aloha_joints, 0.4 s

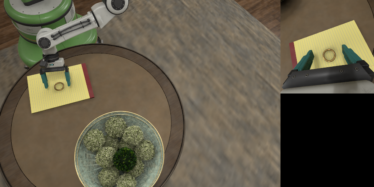R joints -51 51 145 123 10 -72 97, 543 -164 47, 53 -26 -81, -45 -90 0, 94. Torso joints 268. Camera 1151 -182 980, -33 31 -89, 58 81 7
[-0.891, 0.883, 2.537, 2.153, 0.176, -1.253, 1.693, 1.00, 0.268]

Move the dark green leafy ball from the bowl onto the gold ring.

[-0.883, 1.012, 2.340, 2.237, -0.031, -1.262, 1.768, 1.00, 0.269]
